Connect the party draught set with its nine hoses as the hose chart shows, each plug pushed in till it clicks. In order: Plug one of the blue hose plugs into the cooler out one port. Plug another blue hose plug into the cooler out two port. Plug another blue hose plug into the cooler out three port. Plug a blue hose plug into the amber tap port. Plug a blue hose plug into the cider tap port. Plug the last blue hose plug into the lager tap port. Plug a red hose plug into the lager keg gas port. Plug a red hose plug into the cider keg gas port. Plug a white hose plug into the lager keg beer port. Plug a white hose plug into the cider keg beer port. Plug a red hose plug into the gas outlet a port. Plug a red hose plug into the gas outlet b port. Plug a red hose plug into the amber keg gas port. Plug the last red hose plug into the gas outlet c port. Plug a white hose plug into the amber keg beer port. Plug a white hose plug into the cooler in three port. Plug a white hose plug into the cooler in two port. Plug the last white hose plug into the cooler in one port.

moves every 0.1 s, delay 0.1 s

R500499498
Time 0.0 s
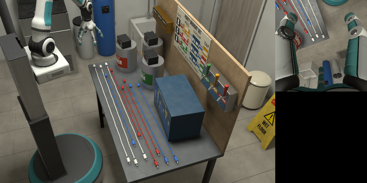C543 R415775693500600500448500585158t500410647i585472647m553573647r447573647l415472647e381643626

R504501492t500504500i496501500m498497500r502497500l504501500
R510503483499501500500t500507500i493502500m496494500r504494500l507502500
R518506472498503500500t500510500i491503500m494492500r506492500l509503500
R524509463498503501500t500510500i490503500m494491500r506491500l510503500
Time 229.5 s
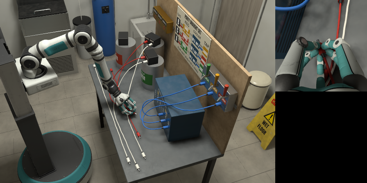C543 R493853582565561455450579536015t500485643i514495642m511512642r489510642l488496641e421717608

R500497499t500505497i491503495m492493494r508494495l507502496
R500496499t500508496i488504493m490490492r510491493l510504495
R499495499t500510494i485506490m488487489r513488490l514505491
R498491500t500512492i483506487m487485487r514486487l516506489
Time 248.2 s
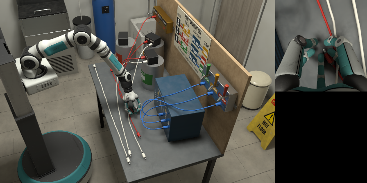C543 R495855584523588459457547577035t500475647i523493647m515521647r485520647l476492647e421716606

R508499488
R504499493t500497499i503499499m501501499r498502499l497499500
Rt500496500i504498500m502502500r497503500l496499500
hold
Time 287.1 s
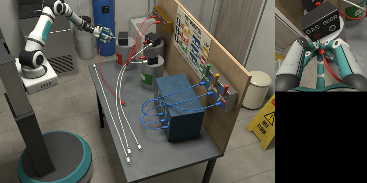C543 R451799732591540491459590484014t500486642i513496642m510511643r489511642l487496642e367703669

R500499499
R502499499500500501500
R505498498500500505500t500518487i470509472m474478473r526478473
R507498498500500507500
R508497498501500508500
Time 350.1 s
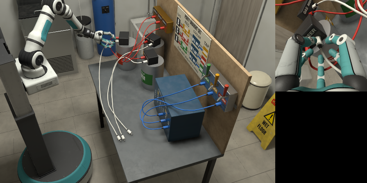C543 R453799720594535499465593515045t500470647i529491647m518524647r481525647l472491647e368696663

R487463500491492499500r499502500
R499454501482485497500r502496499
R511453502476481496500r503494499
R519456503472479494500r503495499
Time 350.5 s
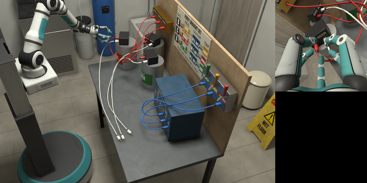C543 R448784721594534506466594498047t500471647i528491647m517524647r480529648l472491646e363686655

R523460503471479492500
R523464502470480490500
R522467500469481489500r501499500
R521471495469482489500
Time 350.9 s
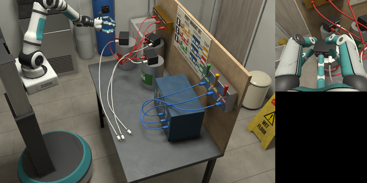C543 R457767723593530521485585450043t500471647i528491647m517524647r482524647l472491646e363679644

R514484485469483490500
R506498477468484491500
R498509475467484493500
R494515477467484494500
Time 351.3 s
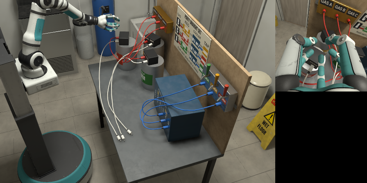C543 R463760718590529531513551415042t500471647i528491647m517524647r483523647l472491646e364674635

R491518480468483494500
R490519481468482493500
R490519481468482493500
R490519481469481493500
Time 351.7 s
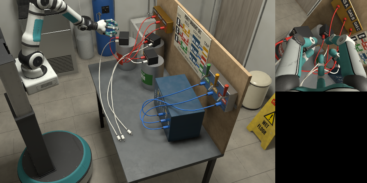C543 R460768710585538538540503408042t500471647i528491647m517524647r483523647l472491646e363672630

R490518482470480493500
R490518482470480493500
R490519483470479493500
R490519483470479493500
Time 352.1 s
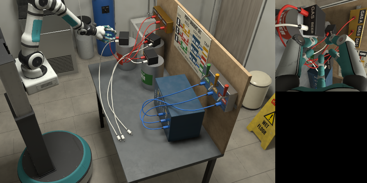C543 R455777703577548542562458433042t500471647i528491647m517524647r483523647l472491646e363670626

R490519482471478493500
R489519482472477493500
R490519482473476493500
R490520482473475493500
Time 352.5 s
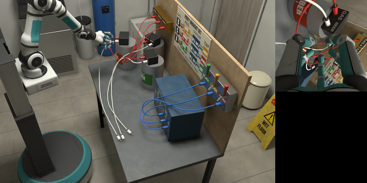C543 R450786696569559543570431482042t500471647i528491647m517524647r483523647l472491646e363670624

R490520482473475493500
R489520482474474495500
R489520481474472500500
R490519482472471505500
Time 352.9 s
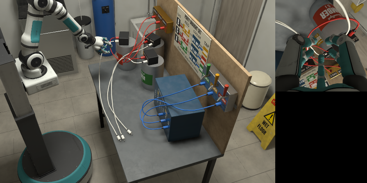C543 R445796689558570541559428538042t500471647i528491647m517524647r483523647l472491646e364670622

R493515485477477507500
R495510489485484506500
R496507492490488505500
R496506493492489505500
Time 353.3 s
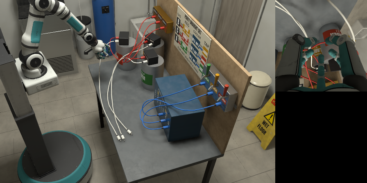C543 R441804682539586532543452576042t500471647i528491647m517524647r483523647l472491646e367670622

R497507493492488504500
R497507492491488504500
R495509491489485503500
R491515487486476501500
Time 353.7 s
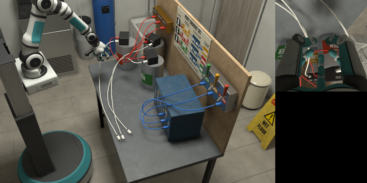C543 R440807679528592526531465589042t500471647i528491647m517524647r483523647l472491646e370672623

R488521482484469501500
R488523480484466501500
R488523480485466502500
R487524480485466504500
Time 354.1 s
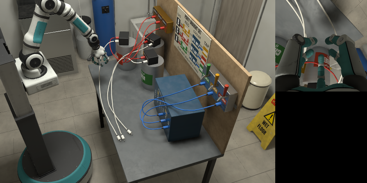C543 R435816673517598514490487599042t500471647i528491647m517524647r483523647l472491646e374675626

R487524480486467505500
R488524481488470505500
R490518485490477505500
R494509491495489503500
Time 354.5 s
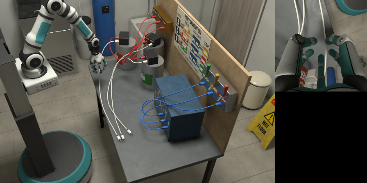C543 R429827664507600499444504582042t500471647i528491647m517524647r483523647l472491646e380679631

hold
R500499498500500500500
hold
B500499500
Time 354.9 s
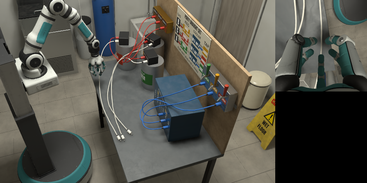C543 R428829662504600495435506576042t500471647i528491647m517524647r483523647l472491646e382681632

B499495500
B497488500
B495480500
B493472500
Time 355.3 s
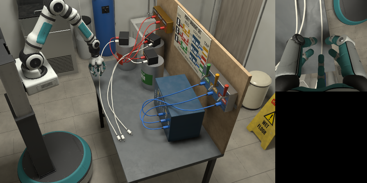C543 R429829660504600495435507576042t500471647i528491647m517524647r483523647l472491646e383681629

B491466500
B490460500
B489455500
B488450500
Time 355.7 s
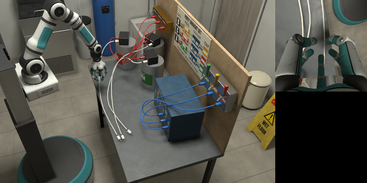C543 R433829645504600495435506576042t500471647i528491647m517524647r483523647l472491646e387681615

B486445500
R499499499 B485442500
B485439500
B484437500
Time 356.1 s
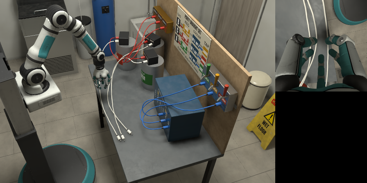C543 R441829622504600495435506576042t500471647i528491647m517524647r483523647l472491646e394681592

B484435500
B484435500
B484435500
B484437500
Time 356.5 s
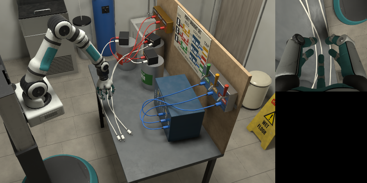C543 R449829595504600495435506576042t500471647i528491647m517524647r483523647l472491646e403681564

B485439500
B485442500
B486445500
B488449500
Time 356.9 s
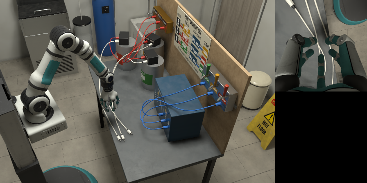C543 R458829568504600495435506576042t500471647i528491647m517524647r483523647l472491646e412681538

B489455500
B490461500
B491467500
B493473501
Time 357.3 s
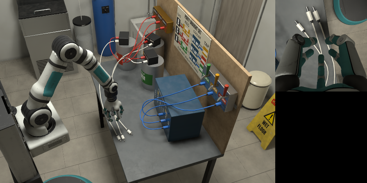C543 R464829548504600495435506576042t500471647i528491647m517524647r483523647l472491646e418681518

B495480500
B497487500
hold
hold
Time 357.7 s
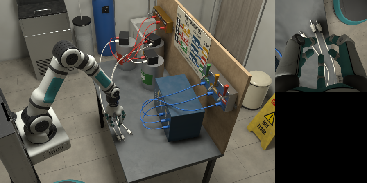C543 R467829539504600495435506576042t500471647i528491647m517524647r483523647l472491646e421681509

hold
hold
hold
hold
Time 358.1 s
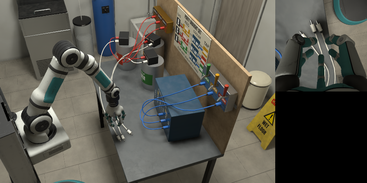C543 R467829539504600495435506576042t500471647i528491647m517524647r483523647l472491646e421681509

R495501496499499501500
R494502495
R512502500501500499500
R533504506502501498500
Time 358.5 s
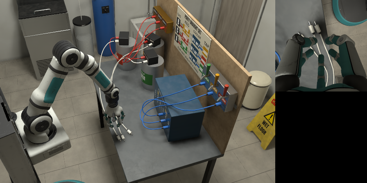C543 R466830538503600494435506575042t500471647i528491647m517524647r483523647l472491646e421681509

R544509510502502497500
R544515510
R532522507500500499500
R518528504499500500500
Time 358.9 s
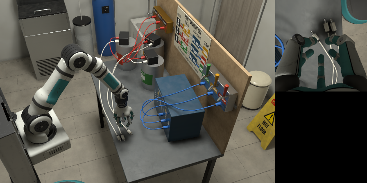C543 R483834542506600496436507577042t500471647i528491647m517524647r483523647l472491646e430688511

R508527502499499501500
R502521500
R499511499
R499503498500500500500
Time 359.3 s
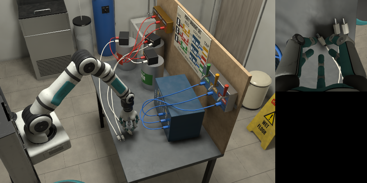C543 R488846544505600495435507576042t500471647i528491647m517524647r483523647l472491646e438698516

hold
hold
R500511500500502500500
R499522501500503500500
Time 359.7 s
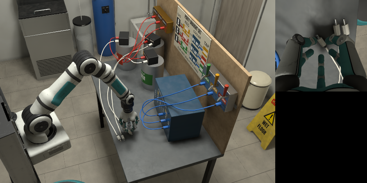C543 R488847543504600495435507576042t500471647i528491647m517524647r483523647l472491646e438699516

R499523500500503500500
R500516499t500502500i498500500m499498500r501498500l501500500
R501511498501500499500t500506500i495501500m497495500r503496500l504501500
R501507497
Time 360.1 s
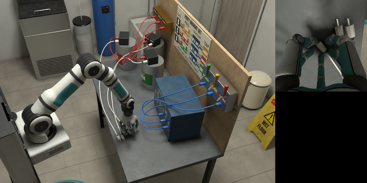C543 R488856544504600494438507578042t500471647i528491647m517524647r483523647l472491646e442705519

R500503497499500499500t500500499i496501500l504501500
R500501499497500498500t500502499i498501499m499498499r502498499l501500500
R498499500493500494500
R497497501488500491500m499499499
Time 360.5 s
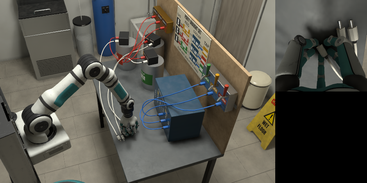C543 R488858543506600492438510578033t500475646i523492647m515520647r486520647l476492646e443707520

R497496502486500489500
R498496503486500488500
R497497502486500488500
R497496502486500488500
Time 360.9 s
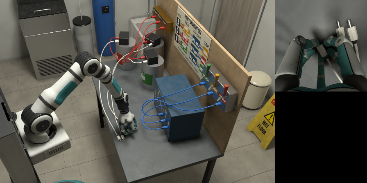C543 R488857544521594474441534574031t500477646i523493646m514519646r486519646l476492646e437708528

R498496502486500488500
R498496502486500488500
R497497502486500489500
R497496503486500489500
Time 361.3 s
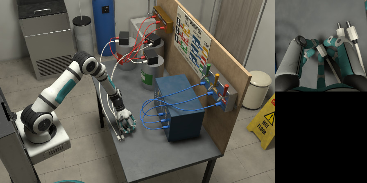C543 R487855544536581455449558564031t500477646i523493646m514519646r486519646l476492646e432714537

R497496502486500488500
R497497501487500489500
R498498500492500493500
hold
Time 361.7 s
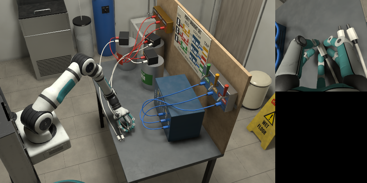C543 R486853545548563439461577550031t500477646i523493646m514519646r486519646l476492646e428723545

hold
hold
hold
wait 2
R499499499
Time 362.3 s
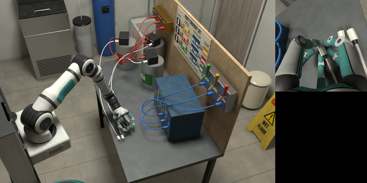C543 R486853545550561438463580548031t500477646i523493646m514519646r486519646l476492646e428724546

hold
hold
hold
Rt500505498i493502497m495494496r505493496l508503496
Rt500513494i483505491m489485490r511484490l518506490
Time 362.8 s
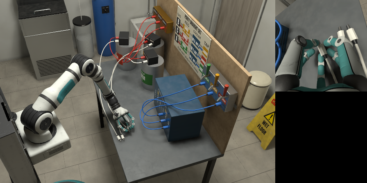C543 R486853545550561438463579548031t500477646i523493646m514519646r486519646l476492646e428724546

R500498499t500519489i474508484m483478483r516477483l526509483
R500496499t500520487i474508481m482477480r518477480l526508481
R500494499t500522484i473509477m480477476r521476475l526508479
R499491499t500521485i473509478m480477477r521477476
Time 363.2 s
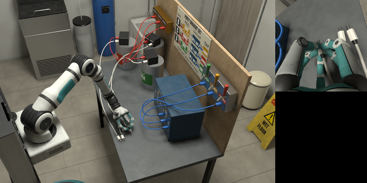C543 R486852546550561438463580548014t500485643i513495641m510511642r489510642l487496640e428724546

R499481499499497500500
R497472500498493499500i473509477r521478475
R488470504497487499500
R479474509496482499500r522478475
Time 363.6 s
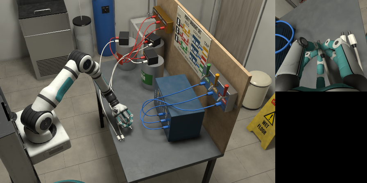C543 R485843546555559441460581543014t500485642i513496641m510511642r489510642l487496640e425717544

R474483514495479500500
R473492517495478501500m479478477r522478476
R474497519495478500500
R475497521495479500500
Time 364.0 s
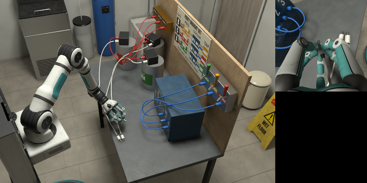C543 R474837554571556457449583522014t500485642i513496641m510511642r490510642l487496640e414708546

R477496523496479500500
R484496527498478500500
R503496534501479499500m478479477r523479476l526508479
R523496539503481497500
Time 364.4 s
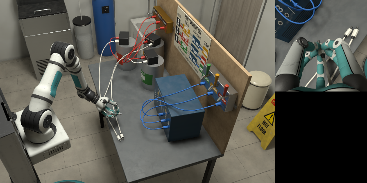C543 R467836566582553480446584500014t500485642i513496641m510511642r490510642l487496640e405706548

R540497536504484496500
R549498531505486496500
R554498526505487496500
R556498524504488495500
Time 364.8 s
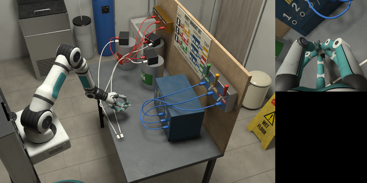C543 R485835583587549503451587493014t500485642i513496641m510511642r490511642l487496640e412709547

R557499521504490495500
R557499516504491495500i472508476m477479477r524480476
R554498499503494496500
R547499481502498498500
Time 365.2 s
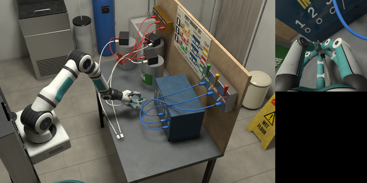C543 R510835592589542517459591490014t500485642i513496641m510511642r490511642l487496640e425716544

R534499468
R521498464t500522484i472509476m479475474r520475474l527509478
R512498467
R508499474
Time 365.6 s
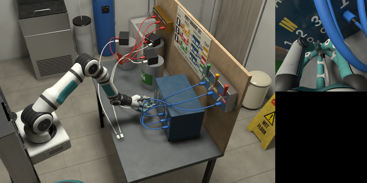C543 R523835579589541519460591491013t500485642i513496641m510511642r490510642l487496640e435717536

R505499485
hold
hold
hold
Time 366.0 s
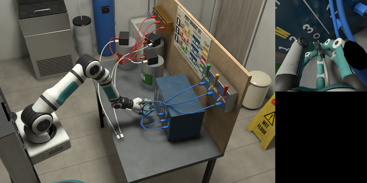C543 R524835574589541518460591491013t500485642i513496641m510510642r489510642l487496640e438716533

R500499498
hold
R500499497
hold
hold
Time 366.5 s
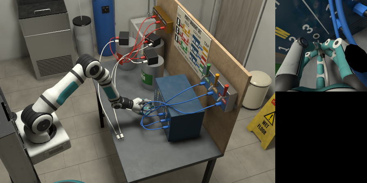C543 R524835573589541518460591491013t500485642i513496641m510510642r489510642l487496640e438716533

R500498499
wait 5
R503499500499499500500
R506498501498498501500
R507498501498498502500
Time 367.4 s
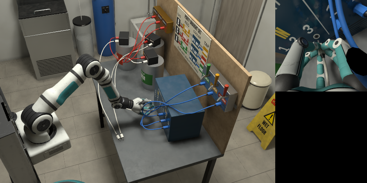C543 R525835574589541518460591490013t500485642i513496641m510510642r489510642l487496640e438716533

R507498501498498502500
R507498501
R506498500
R506499500
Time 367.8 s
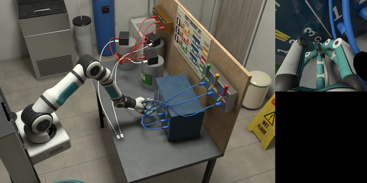C543 R528834575588544519458590487013t500485642i513496641m510510642r489510642l487496640e439716531

R507499500
R509499501
R512499501
R515499502
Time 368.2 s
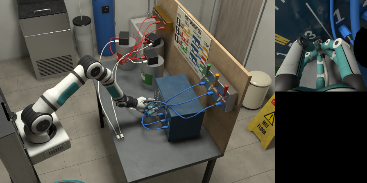C543 R531834575588544519458590487013t500486642i513496641m510511642r489510642l487496640e440717531

R515499502
R514500502
R509500501
R505500501
